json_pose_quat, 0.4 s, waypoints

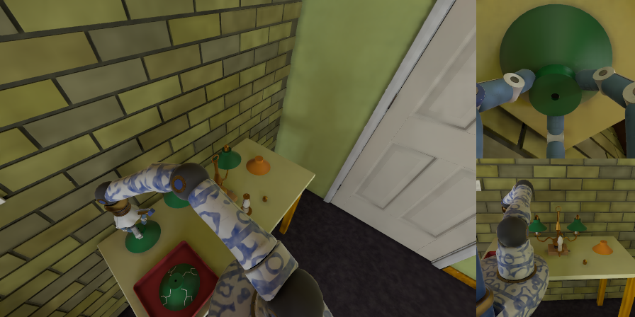R 468 437 67, 0 0 -100, -78 62 1, 42, tips 0 -30 146, 25 15 145, -25 14 145. Base. Camera 19 130 812, 69 -19 -70, -27 -96 0
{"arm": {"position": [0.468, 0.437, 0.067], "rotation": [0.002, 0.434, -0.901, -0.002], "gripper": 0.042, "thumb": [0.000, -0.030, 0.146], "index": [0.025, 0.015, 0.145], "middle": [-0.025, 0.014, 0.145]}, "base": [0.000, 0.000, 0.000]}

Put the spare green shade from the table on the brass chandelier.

{"arm": {"position": [0.465, 0.427, 0.107], "rotation": [-0.001, 0.433, -0.901, -0.003], "gripper": 0.028, "thumb": [0.000, -0.016, 0.141], "index": [0.008, 0.005, 0.138], "middle": [-0.008, 0.005, 0.138]}, "base": [0.001, 0.000, 0.000]}
